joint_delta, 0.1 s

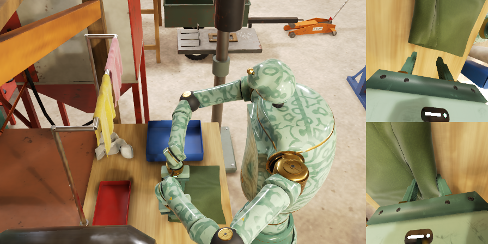R joints 81 8 -93 90 106 -103 25, 426 22 17, -1 0 -100, 100 0 -1, 45. L joints 98 52 -104 112 126 -86 -8, 408 194 81, -18 -21 -96, -98 0 18, 50. Torso joints 329. Base. Camera 403 972 1235, -1 -75 -66, -100 1 0

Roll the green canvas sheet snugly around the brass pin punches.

R500499500498496501499496 L500500500499500500500500 B500500500
